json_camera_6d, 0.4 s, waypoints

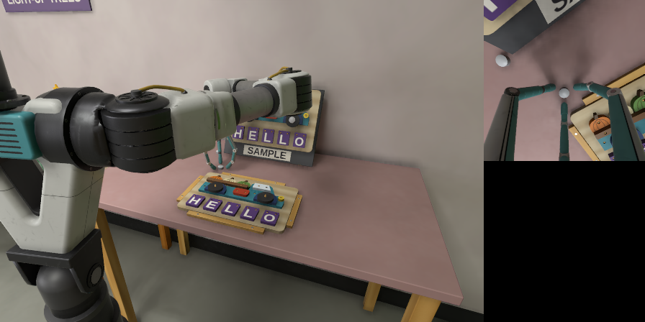R -82 15 1108, 2 89 46, 11 46 -88, 43, tips 0 -28 199, 24 14 199, -24 14 199. Base. Camera 546, -1 -88 -47
{"arm": {"position": [-0.082, 0.015, 1.108], "rotation": [0.993, -0.069, 0.093, 0.114, 0.460, -0.881], "gripper": 0.043, "thumb": [0.000, -0.028, 0.199], "index": [0.024, 0.014, 0.199], "middle": [-0.024, 0.014, 0.199]}, "base": [0.000, 0.000, 0.000]}

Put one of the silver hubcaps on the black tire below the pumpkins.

{"arm": {"position": [-0.083, 0.020, 1.111], "rotation": [0.993, -0.069, 0.092, 0.114, 0.461, -0.880], "gripper": 0.033, "thumb": [0.000, -0.022, 0.199], "index": [0.020, 0.011, 0.199], "middle": [-0.019, 0.011, 0.199]}, "base": [0.000, 0.000, 0.000]}
